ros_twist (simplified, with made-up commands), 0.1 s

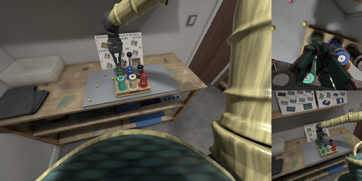R 691 100 1020, 1 0 -100, 18 -98 0, 9. Camera 128 -3 1378, 65 -2 -76, -4 -100 0

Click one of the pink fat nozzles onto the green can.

twist: {linear: {x: -0.044, y: -0.003, z: -0.026}, angular: {x: 0.00, y: 0.00, z: 0.00}}
gripper: {position: 0.000}
